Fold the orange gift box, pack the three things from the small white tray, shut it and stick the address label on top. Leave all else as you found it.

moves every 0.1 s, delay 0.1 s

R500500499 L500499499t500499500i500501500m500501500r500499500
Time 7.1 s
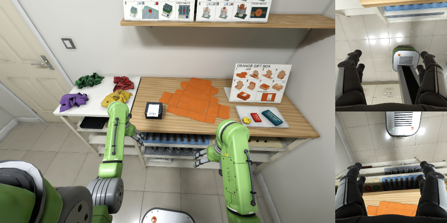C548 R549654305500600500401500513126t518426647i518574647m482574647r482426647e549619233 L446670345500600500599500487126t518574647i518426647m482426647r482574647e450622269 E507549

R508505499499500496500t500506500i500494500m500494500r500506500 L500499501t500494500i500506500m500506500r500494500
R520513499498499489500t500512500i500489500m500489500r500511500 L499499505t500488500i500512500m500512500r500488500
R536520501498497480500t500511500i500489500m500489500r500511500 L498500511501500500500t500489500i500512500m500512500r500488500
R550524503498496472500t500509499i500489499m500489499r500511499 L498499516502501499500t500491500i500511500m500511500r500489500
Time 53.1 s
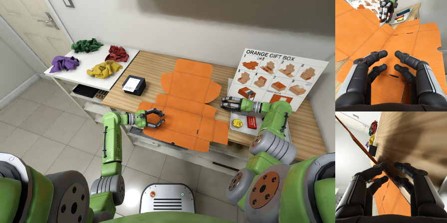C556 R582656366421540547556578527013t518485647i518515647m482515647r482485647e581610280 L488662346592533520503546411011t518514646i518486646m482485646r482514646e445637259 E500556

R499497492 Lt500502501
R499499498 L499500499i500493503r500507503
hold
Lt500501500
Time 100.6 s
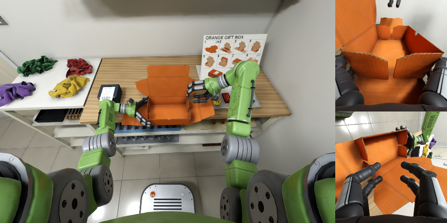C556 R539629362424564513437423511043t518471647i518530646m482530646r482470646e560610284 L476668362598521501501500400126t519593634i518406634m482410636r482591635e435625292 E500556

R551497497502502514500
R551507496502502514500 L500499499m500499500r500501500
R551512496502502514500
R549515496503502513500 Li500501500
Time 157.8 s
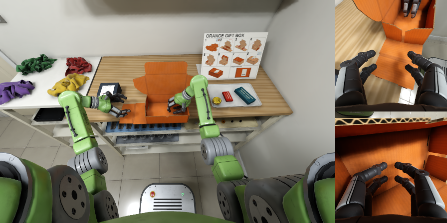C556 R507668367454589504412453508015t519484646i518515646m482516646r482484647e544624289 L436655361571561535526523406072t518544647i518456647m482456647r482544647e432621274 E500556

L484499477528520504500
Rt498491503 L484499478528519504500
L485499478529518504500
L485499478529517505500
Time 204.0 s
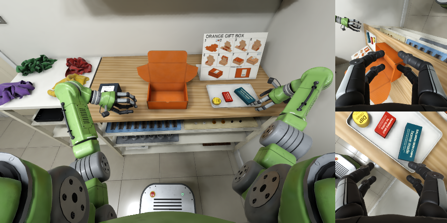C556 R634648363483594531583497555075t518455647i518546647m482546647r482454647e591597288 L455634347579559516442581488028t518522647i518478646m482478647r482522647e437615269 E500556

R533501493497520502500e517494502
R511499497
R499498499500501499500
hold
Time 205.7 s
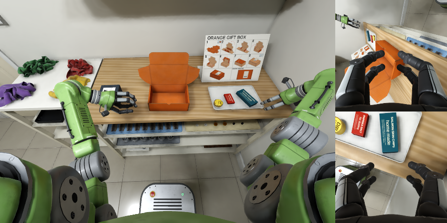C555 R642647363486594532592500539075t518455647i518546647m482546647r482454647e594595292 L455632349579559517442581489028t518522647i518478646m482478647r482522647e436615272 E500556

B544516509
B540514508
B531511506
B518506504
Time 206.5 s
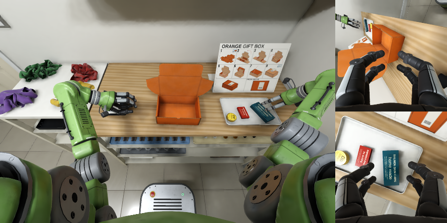C556 R643647361487594532592500539075t518455647i518546647m482546647r482454647e595595289 L455632347579559517442581489028t518522647i518478646m482478647r482522647e437615270 E500556

hold
hold
hold
hold
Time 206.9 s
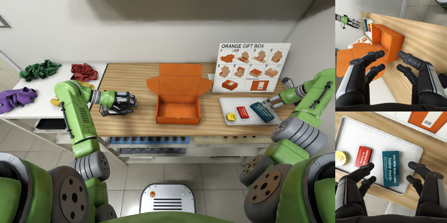C556 R643648361487594531592500539075t518455647i518546647m482546647r482454647e595595288 L455633347579559516442581488028t518522647i518478646m482478647r482522647e437615269 E500556

hold
hold
E498500
E483500
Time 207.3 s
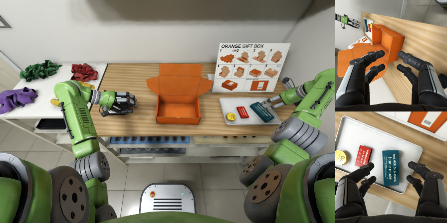C556 R643648362486594531592500539075t518455647i518546647m482546647r482454647e595595289 L455633348579559517442581488028t518522647i518478646m482478647r482522647e437615270 E500556

E455500
E425500
E408500
E414500
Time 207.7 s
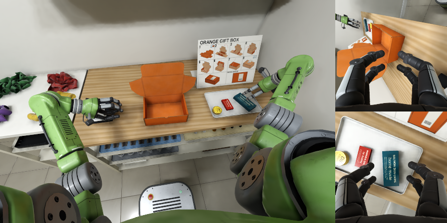C556 R607648393479594527579500561075t518455647i518546647m482546647r482454647e578595311 L428633333573559535447581474028t518522647i518478646m482478647r482522647e430615253 E486556

E441500
hold
hold
hold
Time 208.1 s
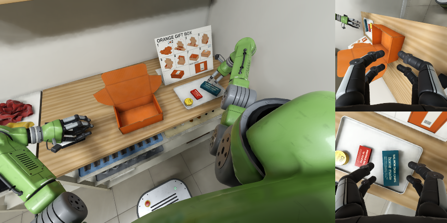C556 R572648412474594522566500575075t518455647i518546647m482546647r482454647e561595325 L409633317564559549453581464028t518522647i518478646m482478647r482522647e427615239 E474556

hold
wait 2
R500517498
R499535497
R499538496
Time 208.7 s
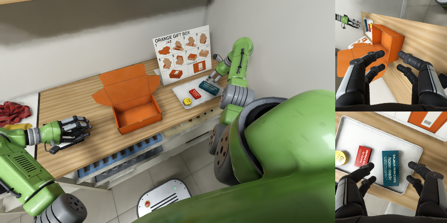C556 R572653412474594522565500576075t518455647i518546647m482546647r482454647e561598326 L409633317564559550453581464028t518522647i518478646m482478647r482522647e427615239 E474556

R500527498
R500523499501500500500
R500520499
R500512498
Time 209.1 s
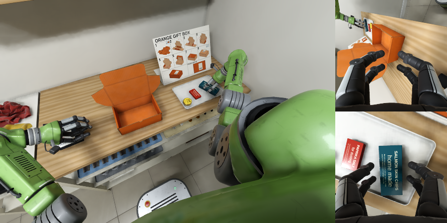C556 R571666411474594522565500576075t518455647i518546647m482546647r482454647e561603325 L409633317564559549453581464028t518522647i518478646m482478647r482522647e427615238 E474556

hold
R499501498
hold
Rt500505500i500495500m500495500r500505500
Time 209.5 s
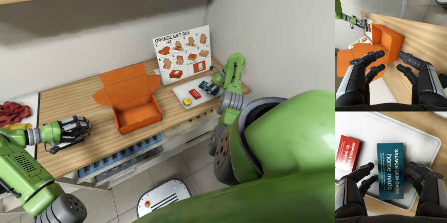C556 R572667412474594523565500576075t518455647i518546647m482546647r482454647e561603325 L409633317564559550453581464028t518522647i518478646m482478647r482522647e427615239 E474556

Rt500511500i500489500m500489500r500511500
Rt500511500i500488500m500488500r500512500
Rt500512500i500488500m500488500r500512500
Rt500512500i500488500m500488500r500512500
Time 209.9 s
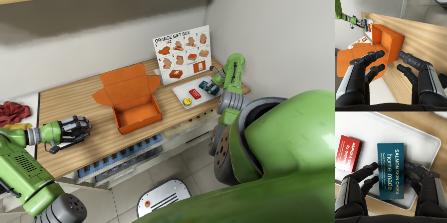C556 R572667412474594523565500576055t518465647i518536647m482537647r482464647e561603325 L409633317564559549453581464028t518522647i518478646m482478647r482522647e427615239 E474556

Rt500500499i500501500m500488500r500512500
Rt500505498i500492498m500493499r500506499
Rt500511497i500483496m500485497r500513497
Rt500517496i500476494m500478494r500520495
Ri500478495r500520495
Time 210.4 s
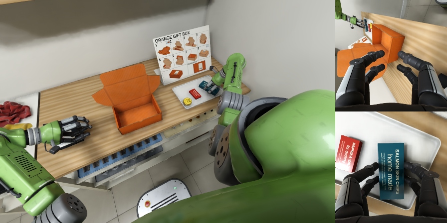C556 R572667412474594523565500576052t518467647i518535646m482535647r482466647e561603325 L409633317564559549453581464028t518522647i518478646m482478647r482522647e427615239 E474556

Rm500480495
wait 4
L499499499
hold
hold
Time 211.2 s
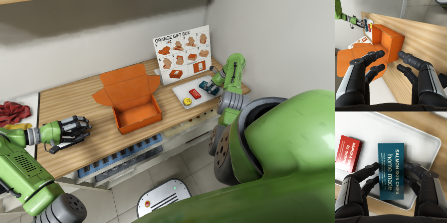C556 R572667412474594522565500576051t518467647i518534646m482534646r482467646e561603325 L409633317564559549453581464028t518522647i518478646m482478647r482522647e427615239 E474556

L500500499
hold
R500498498
R500486498
R500471499
R499462499
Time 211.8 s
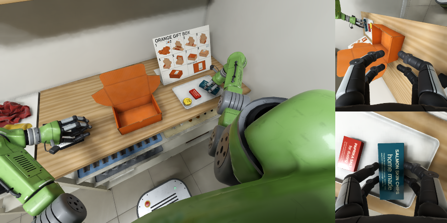C556 R572661411474594523565500576051t518467647i518534646m482534646r482467646e560601324 L409633317564559549453581464028t518522647i518478646m482478647r482522647e427615238 E474556

R495464496500499500500
R475474488501493501500
R453485479501487502500
R442491472501484502500e475513478
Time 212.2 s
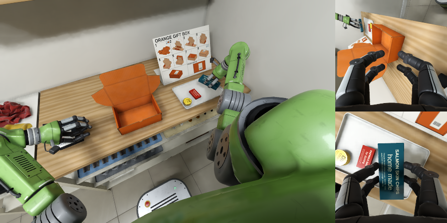C556 R562651407471593522558499581051t518467647i518534646m482534646r482467646e556600320 L409633317564559549453581464028t518522647i518478646m482478647r482522647e427615239 E474556

R440490470501484501500e475513478
R441491468500484501500
R442492467500483501500
R443493466500483500500
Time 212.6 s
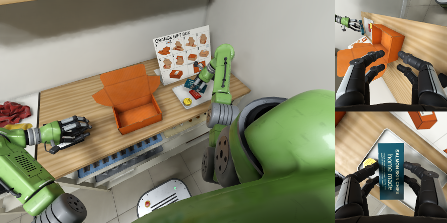C556 R537647394467593516538497593051t518467647i518534646m482534646r482467646e546605309 L409633317564559549453581464028t518522647i518478646m482478647r482522647e427615239 E474556

R443492466499483500500
R443492466499483500500e480502482
R443493465499483499500e481508485 Le499500501
R443494465499483499500
